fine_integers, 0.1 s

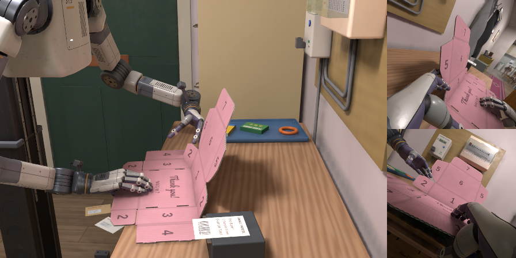R 275 -51 749, 64 23 -73, 74 6 67, 78, tips 16 5 125, 21 96 125, 4 100 125, -13 102 122, -28 94 108. L 398 151 857, -44 -78 -45, -85 53 -8, 96, tips 15 12 123, 11 -93 126, 26 -135 111, -13 -106 122, -28 -104 102. Base. Camera 565 -1085 1331, -10 94 -34, 99 10 -2
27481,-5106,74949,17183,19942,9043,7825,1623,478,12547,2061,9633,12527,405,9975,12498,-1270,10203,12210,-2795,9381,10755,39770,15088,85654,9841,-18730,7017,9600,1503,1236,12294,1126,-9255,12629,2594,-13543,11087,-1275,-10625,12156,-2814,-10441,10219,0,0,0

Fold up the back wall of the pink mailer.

27464,-5076,74579,17284,20063,8901,6327,1463,426,12547,2085,9306,12587,360,9594,12485,-1201,10091,12161,-2774,9480,10716,41481,16081,86153,10074,-17049,7419,9550,1505,923,12399,1726,-10255,12529,2094,-12443,11887,-1278,-10379,12153,-2814,-10241,10319,4,19,2
